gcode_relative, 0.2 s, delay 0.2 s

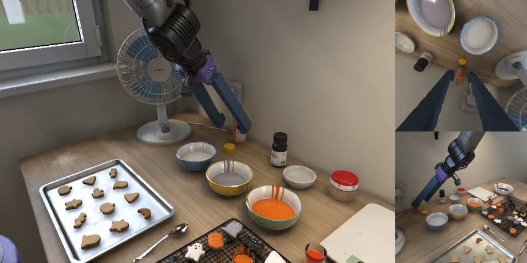R 601 -521 97, 59 -26 -77, 41 91 1, 64. Camera -263 -571 476, 89 17 -43, 16 -99 -5

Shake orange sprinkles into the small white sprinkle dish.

G91 G1 X11.2 Y-6.3 Z-12.9
